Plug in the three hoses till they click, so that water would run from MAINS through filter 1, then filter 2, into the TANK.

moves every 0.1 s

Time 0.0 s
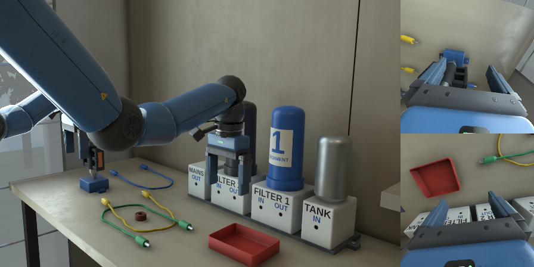C511 R516577466500600500433500574094e463528407 L400577546500600500433500574094e367542478

R500500500500500500496 L500499500500500500495
R495500500500504500500 L497493498507500496500
R488501500501511499490 L491483494518500490484
R482502500502517498500 L488472486519496488500
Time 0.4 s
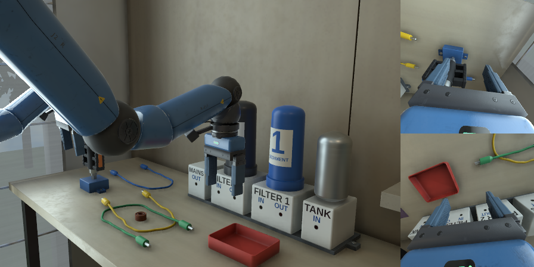C511 R513578466501600501442500582084e461529406 L398572545509598516432494573078e363545471

R477501500502520497493 L489462477512489488493
R474502501502523496500 L499467477504482487500
R474504501501525496493 L513479483498476486495
R474505502501526497500 L523489488496473486500
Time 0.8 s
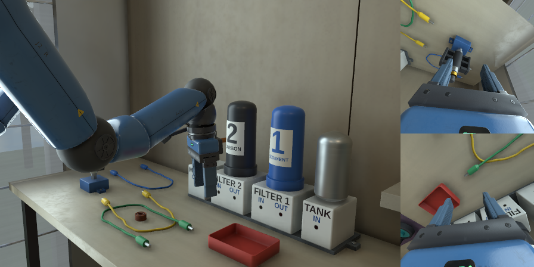C511 R502579466507600502475500597070e452535403 L400560536522594526413507549066e358548461

R474504503501527497492 L527493491495472487494
R472504501500527496500 L528494491495472488500
R472503500500526496493 L527493490495471489495
R472503499500526496500 L525493490496470490500
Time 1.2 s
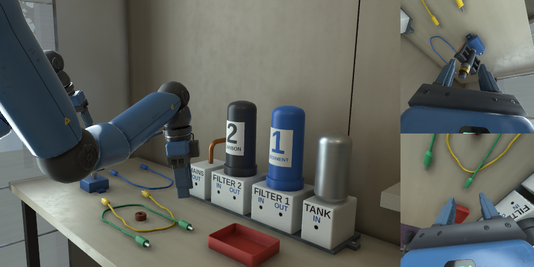C511 R490580467513599498515500599055e444539401 L412557532526592530403525507055e360548459

R472503499499526496495 L525494491497470492494
R473503500499525497500 L525494491498470494500
R475503500499524497496 L525494492500471495497
R479503500499520497500 L522495493501474497500
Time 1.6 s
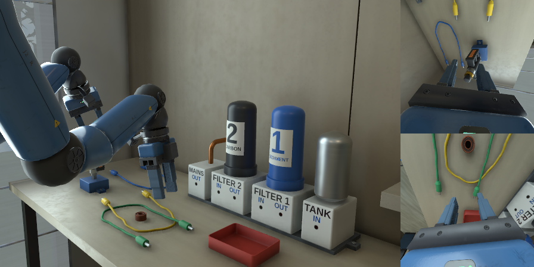C511 R478582467517598491550500587046e438540400 L423554528518590539412533465046e365548459

R483502500499516498500 L516496494501479499500
R489501499499510499500 L510497496501487500500
R495500500499504500500
hold
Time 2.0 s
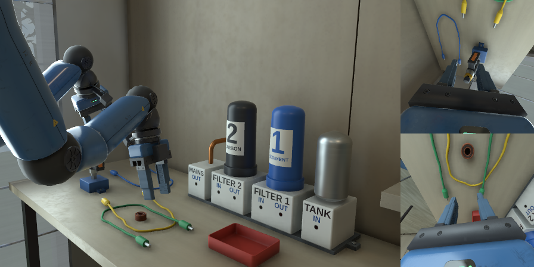C511 R474582467517598487561500579046e437540401 L427554526512590542419533451046e370547459

hold
hold
B503503496
B509512486
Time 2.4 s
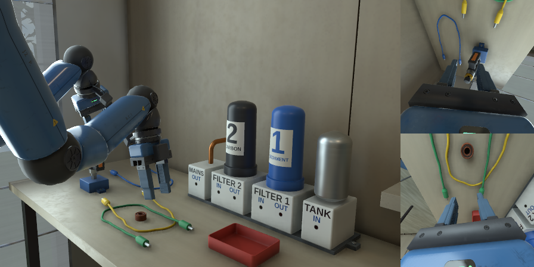C511 R475582467517598487561500579046e437540402 L428553527512590542419533452046e370547460

B517523473
R500501503500500500500 B524531462
R500502506 B528534458
B527533460
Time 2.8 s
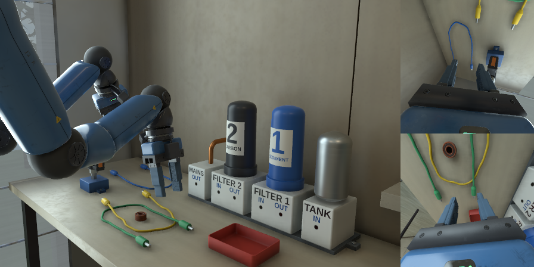C511 R482582473515598485570500571046e437540410 L442554537517590540414533462046e376547475

B522527466
B514518477
B505507490
hold
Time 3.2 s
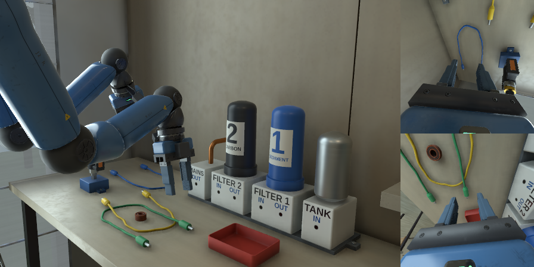C511 R487583475514598484574500567046e438540417 L451554542519590539412533467046e382547486

hold
hold
hold
hold
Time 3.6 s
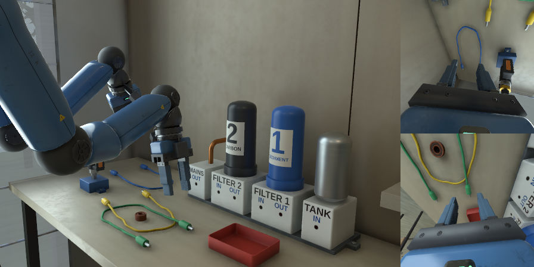C511 R486582474514598485574500567046e438540416 L450553540519590539412533467046e382547485

hold
hold
hold
hold
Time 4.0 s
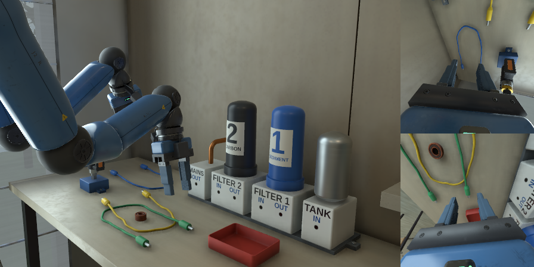C511 R486582474514598485574500567046e438540416 L450554541519590539412533467046e382547485

R502512496
R506527493500501500495
R508537490
R508539489500501500492
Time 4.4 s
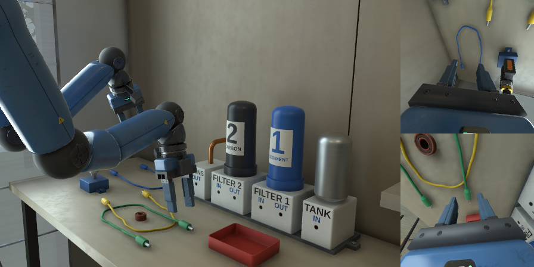C511 R489595471514598484575500567039e437541413 L450554541519590539412533467046e382547485

R505533491
R502523496
R501511499
hold
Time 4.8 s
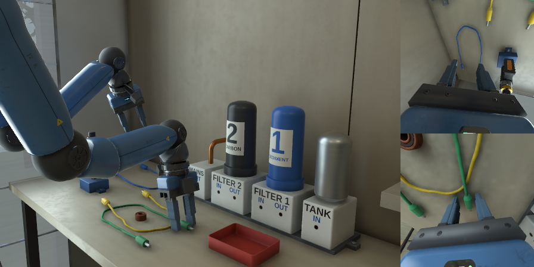C511 R490603469514598484575500566038e437542412 L450554541519590539412533467046e382547485

R500500500
R500500500500500500462
hold
hold
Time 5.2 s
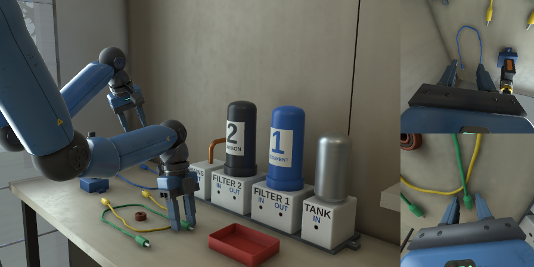C511 R490603469514598484575500566031e437542412 L450554541519590539412533467046e382547485

hold
hold
hold
hold
hold
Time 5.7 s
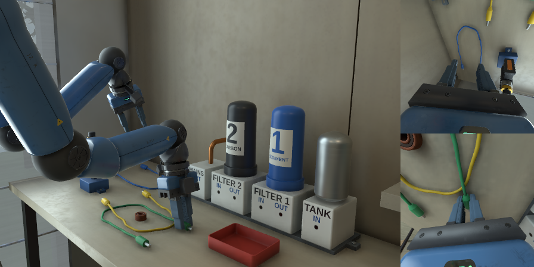C511 R490603469514598484575500566016e437542412 L450554541519590539412533467046e382547485

R500487500
R500474500500498500500
R501466504500490500500
R503465508500481500500
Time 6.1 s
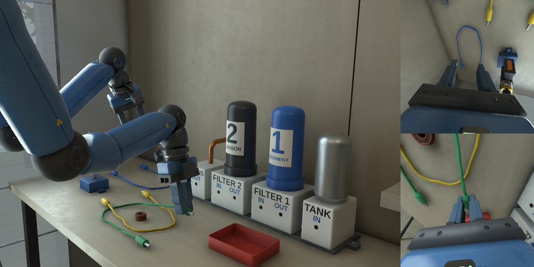C511 R491592470516598486567500574016e437542412 L450554541519590539412533467046e382547485

R504473511500474500500
R504483513500471500500
R505490513500470500500
R506494513500469500500
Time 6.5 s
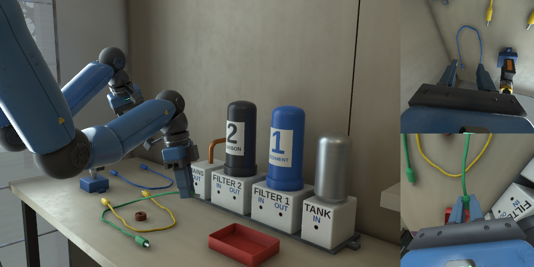C511 R493585476520598494529500596016e438541413 L450554541519590539412533467046e382547485

R506497513500469500500
R505498513500469500500
R505499513500469500500
R506499513500470500500
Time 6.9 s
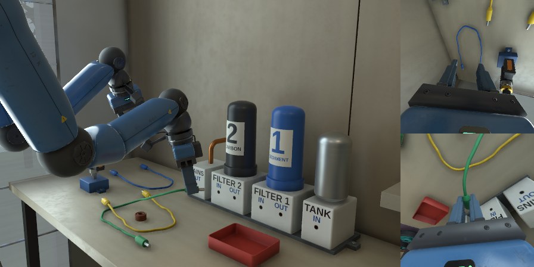C511 R495584482521598504482500598016e439541414 L450554541519590539412533467046e382547485

R506499513500470500500
R507501514500469500500
R510507515500471500500
R512514517501475500500
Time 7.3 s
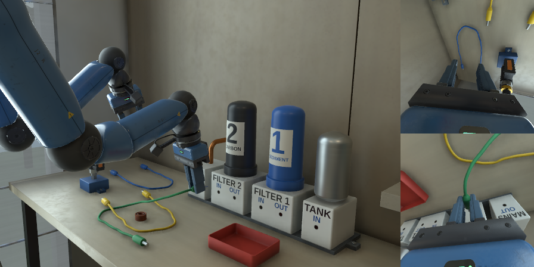C511 R499586488517598512441500581016e442539416 L450554541519590539412533467046e382547485

R512518515501484500500
R510518510
R506510505
hold
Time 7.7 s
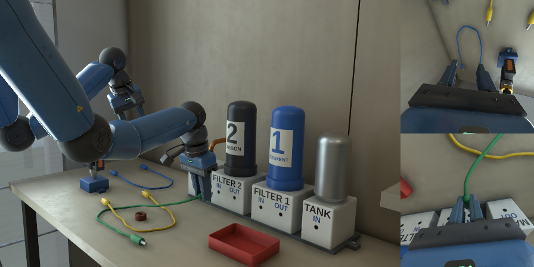C511 R503593492515598514434499575016e446536420 L450554541519590539412533467046e382547485

hold
R499500499
R500500500500499500500
R506500502
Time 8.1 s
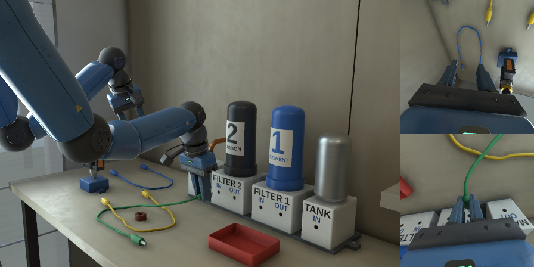C511 R503593492515598514434499575016e446536420 L450554541519590539412533467046e382547485

R511500505
R509500505
R507500505
R505500504
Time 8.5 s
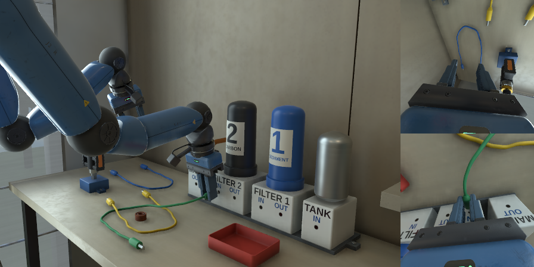C511 R507593495515598514434499575016e449533423 L450554541519590539412533467046e382547485

R504499504
R505499504500500499500
R505500504
R506500505
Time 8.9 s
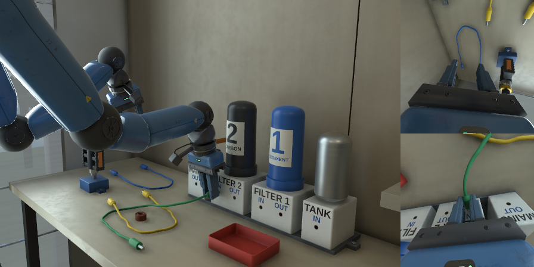C511 R508593496516598514434500575016e450531424 L449553541519590539412533467046e382547485

R504500503
hold
hold
R507500506
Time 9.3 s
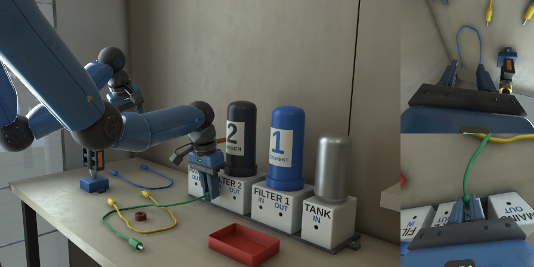C511 R509593496515598514433500575016e451531425 L450553541519590539412533467046e382547485

R512500510501500499500
R515500513502500498500
R516500515
R516500514
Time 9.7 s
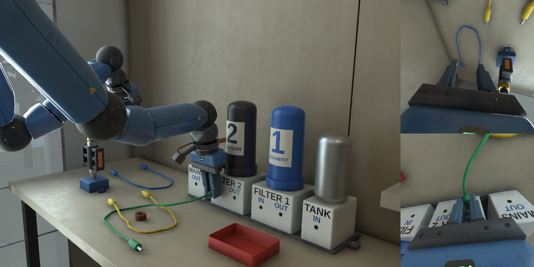C511 R510593497515598513434500575016e453527428 L448553540520590540412534467046e382547485

R516500513
R514500512
R512500510
R508500506
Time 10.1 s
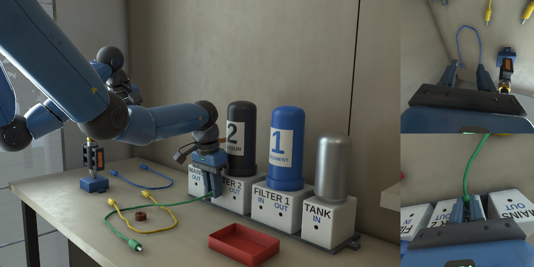C511 R510593498515598513433500575016e454527428 L449553540519590540412534467046e382547485

R503500502502500498500
R499500499501500499500
R497500497500500500500
R496499497
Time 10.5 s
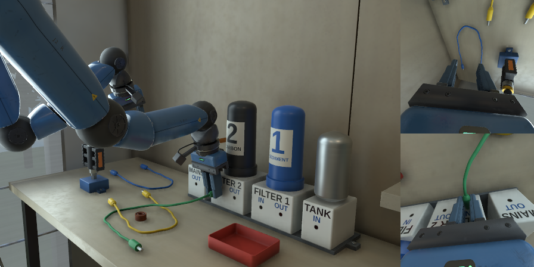C511 R510593498516598514433500575016e452530426 L450554542519590539412533467046e382547485

hold
hold
R497499497500500500520
hold
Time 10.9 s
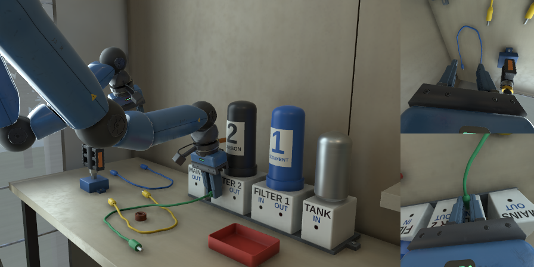C511 R510593498516598515433500575017e452530426 L450554541519590539412533467046e382547485

hold
hold
R498498499 L500501499
R496488495 L504511495498498502500
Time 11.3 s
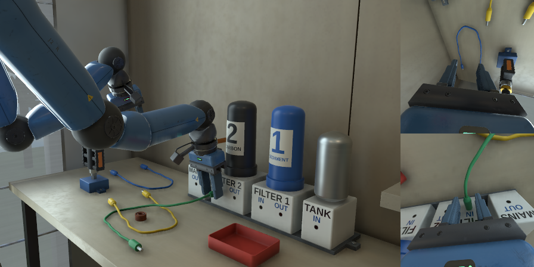C511 R509591496516598514433500575036e451531425 L450554540519590539412533466046e382547485

R494477489 L507522489496496505500
R498472475 L510531483494494506500
R503471462 L512537478493492507500
R507473454 L513540476493492508500
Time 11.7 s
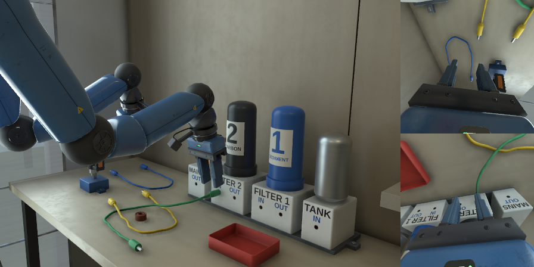C511 R509579484516598515433500575036e448536417 L455569533505595532413520455046e384546484

R511476451499500501500 L514541476492492508500
R512477451 L514541477492492508500
R512478453 L513539478492493507500
R509481461 L511531482493494505500
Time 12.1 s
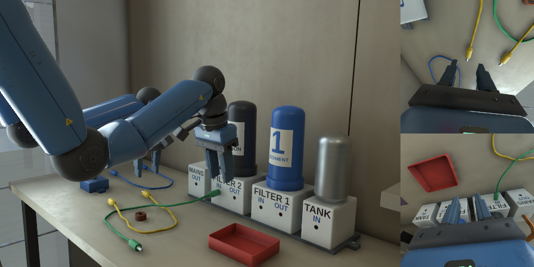C511 R513569463516598514433500575036e447541407 L460587523490597521417504444046e391544484

R506486471499501500500 L507521487495496503500
R503492484 L503510493497498502500
R501498495
hold
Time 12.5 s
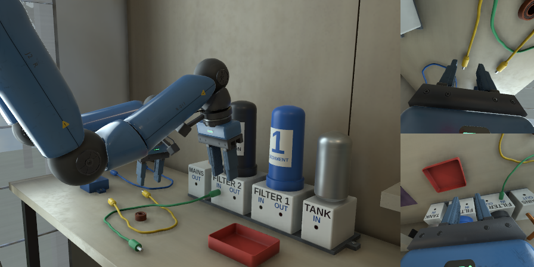C511 R514566457516598514434500575036e447541405 L462591520487598517419499441046e394543484

hold
L500500500
hold
L499504502500501499497
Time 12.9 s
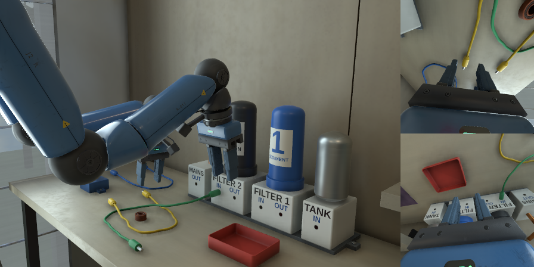C511 R514567457516598513434500575036e447541405 L462591520488598517419500441046e394543484

L497511506500504499500
L495518508500505500500
L495522508501504500500
L496522507501503500495
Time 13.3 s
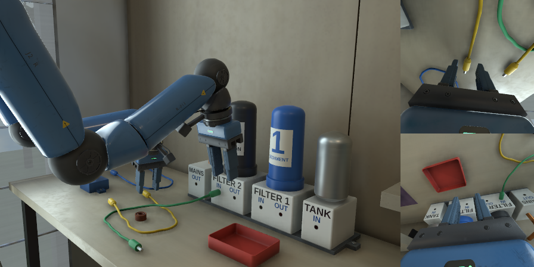C511 R514566457516598513434500575036e447541405 L460599523489598518416500447038e392543485

L497518504
L499511501
hold
L500500500
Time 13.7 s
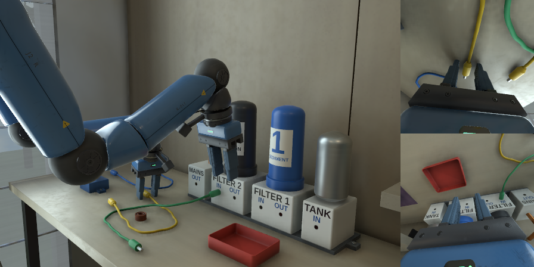C511 R514567457516598513434500575036e447541405 L460604524489598518415500447038e392544485

L500500500500500499462
hold
hold
hold
hold
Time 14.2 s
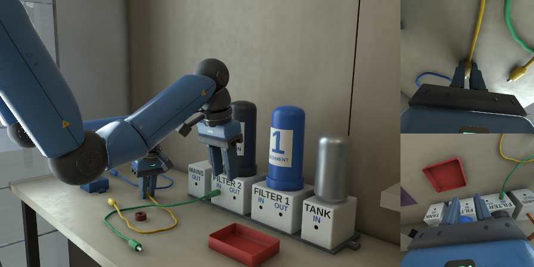C511 R514567457516598513434500575036e447541405 L460604524490598518415501447016e391544485

hold
L500486500
L503473498500501500500
L516470492500506500500
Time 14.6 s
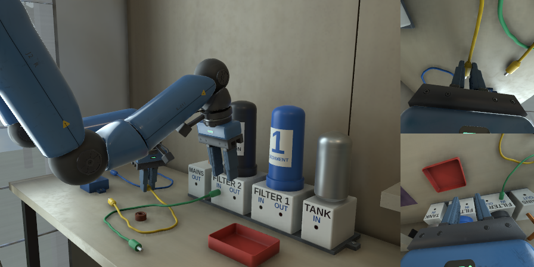C511 R514567457516598513434500575036e447541405 L461596523490598518414501449016e391544485

L529473486500512501500
L537484481500520501500
L539495479499527500500
L532499480499531500500
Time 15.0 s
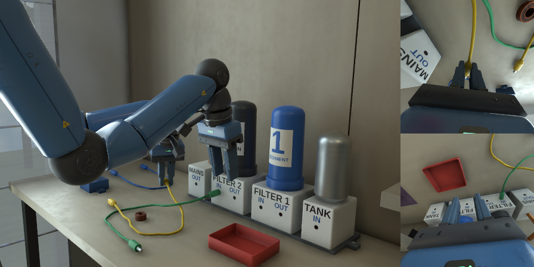C511 R515567457516598513434500575036e447541405 L477591515496598520402500480016e401540484

L523499483500532499500
L515500486500532499500
L510500488500532500500
L507499489500532500500
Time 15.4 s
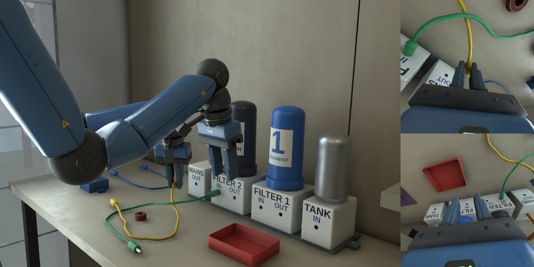C511 R514566457516598513434500575036e447541405 L483590509506598520404500529016e402540481

L506500490499532500500
L505501491499532500500
L506501494500530500500
L510504501500522500500
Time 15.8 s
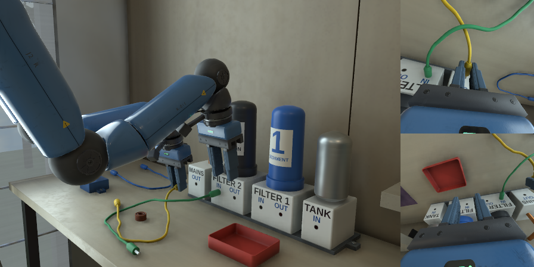C511 R514567457516598513434500575036e447541405 L486591506514598515427500569016e399541481

L513507508500513500500
L509505507500506500500
L503502502500502500500
hold
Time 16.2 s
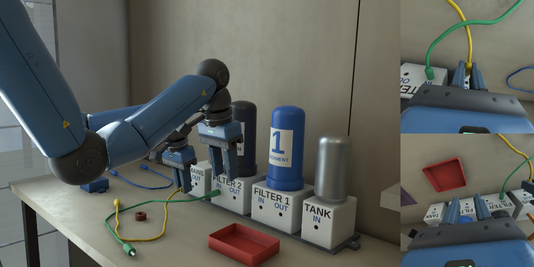C511 R515567457516598513434500575036e447541405 L489593508515598513433500575016e402539482

hold
hold
hold
L501499506
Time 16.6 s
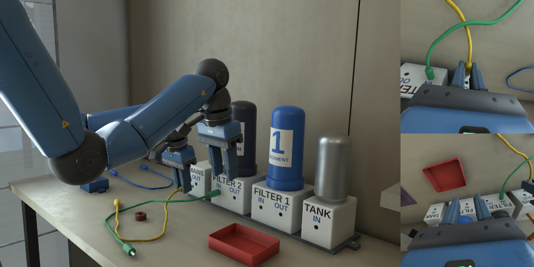C511 R514566457516598513434500575036e447541405 L489593508516598513433500575016e402539482

L503499512
L504499511
L504499507
L504499505
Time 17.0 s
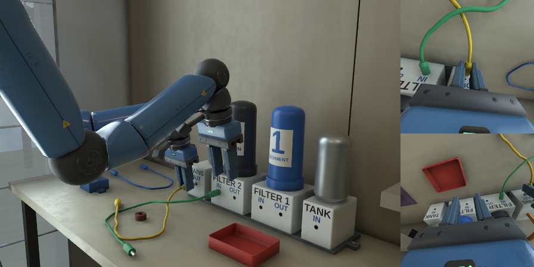C511 R514567457516598513434500575036e447541405 L491593512515598513433500575016e404538484

L504499504
L505500504
L505499505501500499500
L504499504
